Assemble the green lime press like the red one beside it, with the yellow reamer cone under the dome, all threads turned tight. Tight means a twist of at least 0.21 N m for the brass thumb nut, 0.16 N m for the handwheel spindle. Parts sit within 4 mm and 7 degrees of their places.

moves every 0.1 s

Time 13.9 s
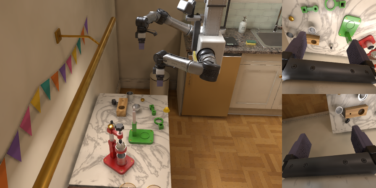C535 R501704698500600500495500400094e538672770 L531731617500600500495500400094e598684570

hold
R500498500 L500498500
R500492500e500491500 L500491500e500491500
R500483500e500482500 L500483500e500482500
R500475500e500476500 L499476500e500476500
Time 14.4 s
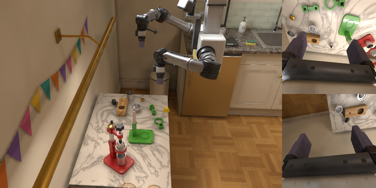C535 R501699698500600500495500400094e538668770 L531726617500600500495500400094e598680570

R500472500e501476499 L500472500e500476501
R500475500e501477499 L500474500e500477500
R500478500e500478499 L500478500e500478500
R500479500e500479500 L500479500e500478500
R500479500e500479500 L500479500e500479500
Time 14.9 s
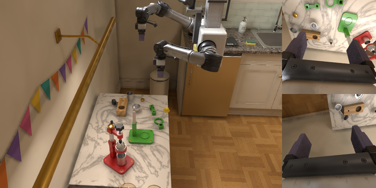C535 R501686698500600500495500400094e539656769 L531713617500600500495500400094e598669570

R500481500e499480500 L500481500e500480500
R500486500e498482501 L500486500e499482499
R500493500e499489501 Le500489499
hold
hold
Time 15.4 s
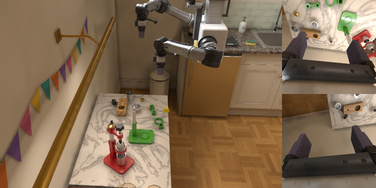C535 R501682698500600500495500400094e538649770 L531709617500600500495500400094e598662570

hold
hold
hold
B500505504
B500514512
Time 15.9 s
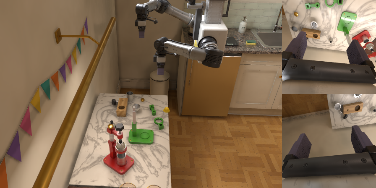C535 R501681698500600500496500400094e538649769 L531709616500600500496500400094e598662569

L500499498 B500526521
B501537529
B502546536
B503553543
B506560548
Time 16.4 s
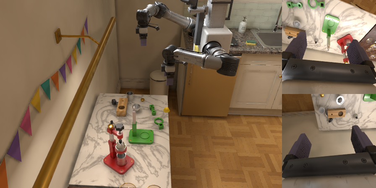C535 R503681659500600500508500400094e532649739 L543709582500600500509500400094e613662547

B509565552
B511569555
B513569556
B516568556
B519565554
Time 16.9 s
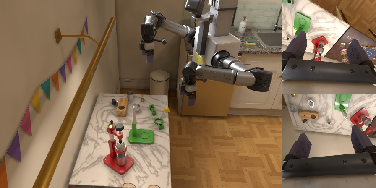C535 R510681599500600500528500404094e523649684 L565709531500600500528500404094e640662511

B521561551
B520555547
B519547541
B518538534
B515529526
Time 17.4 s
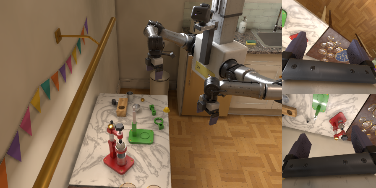C535 R518681557500600500541500409094e518649638 L581709498500600500541500409094e662662487

B510520518
B505510510
hold
hold
hold
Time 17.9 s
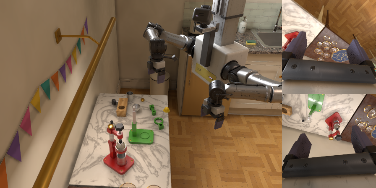C535 R520681548500600500544500410094e518649628 L585709491500600500544500410094e667662482

hold
hold
hold
R500501501500500500481
R498506508
R495514517
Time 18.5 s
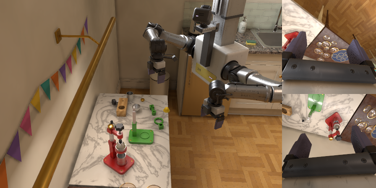C535 R520682549500600500544500410089e517649629 L585709491500600500544500410094e667662482

R491523530500499500500
R489531539500498501500
R487536546500498501500
R487539549499498501500
R486540550499498501500e481516551
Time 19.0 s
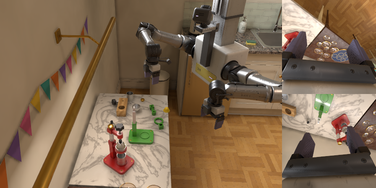C535 R515696566499600499546500411075e505656650 L585709491500600500544500410094e667662482

R486541550500497501500
R486540550500497501500
R486541550500497501500
R486540550499497501500
R486541550499497501500e498521550
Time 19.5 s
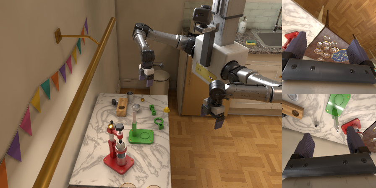C535 R506719595496600497552500414075e498668677 L585709491500600500544500410094e667662482

R486540550500497501500
R486540550500497501500
R486541550499497501500
R486541551499497502500
R486540551499497502500
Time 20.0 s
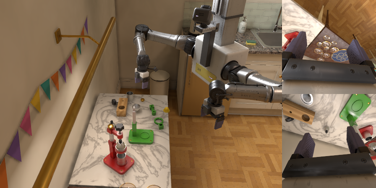C535 R499741621494600495556500417075e501680703 L585709491500600500544500410094e667662482

R486540550500497502500e517520544
R486540550499497501500e521518544
R486540549499496501500e522518540
R486541551499497502500e524519539
R486539550499497502500e524514534
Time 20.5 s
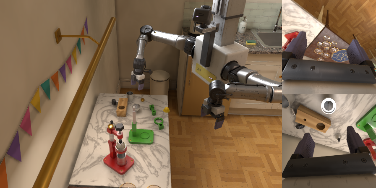C535 R491762647492599493561500421075e512690726 L585708491500600500544500410094e667661482

R486541550500497501500
R486540550500497501500
R486540550499498501500
R487540549499498501500
R487537546
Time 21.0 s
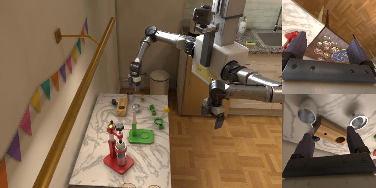C535 R484783673491599491565499424075e523697739 L585709491500600500544500410094e667662482

R488533542500499501500
R491525532500499501500
R495517521
R497508510
hold
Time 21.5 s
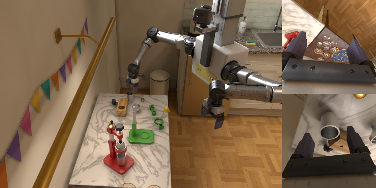C535 R480795687490599491566500425075e526699741 L585709491500600500544500410094e667662482

hold
hold
R497506497496500505500
R494512494492500510500e500501500
R493515494489500513500
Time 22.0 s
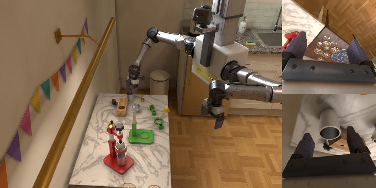C535 R478798686481597484566500425075e526700742 L585709491500600500544500410094e667662482

R492515493488500514500
R493518494490500511500
R494521493493500507500
R495521494
R497519496
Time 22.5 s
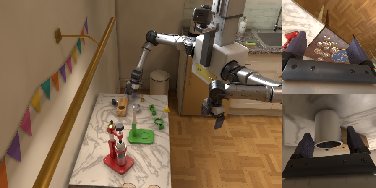C535 R475808683468591472566500425075e524705739 L585709491500600500544500410094e667662482

R498511498
hold
hold
R500500501500500500460
R500500500500500500460
R500500500500500500460
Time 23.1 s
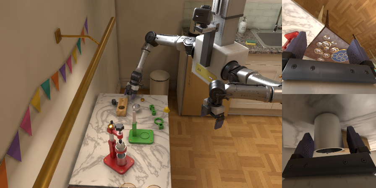C535 R475810682468591472566500425073e523706737 L585709491500600500544500410094e667662482

hold
R500500500500500500460
R500500501500500500460
R500500500500500500490
R500500500500500500490
R500500500500500500490
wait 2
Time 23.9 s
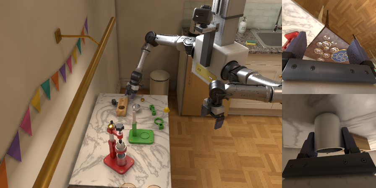C535 R475810682468591472566500425055e523706738 L585709491500600500544500410094e667662482

hold
hold
R501489499
R503478497
R511470490
R522467482500501500500
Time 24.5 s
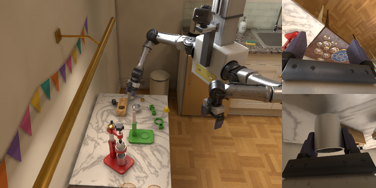C535 R478800680468591472566500425055e526703741 L585709491500600500544500410094e667662482

R532465472500502500500
R538464466500502500500
R537468458500503500500
R533473451500504500500e484502486
R527483443500504500500e469506471
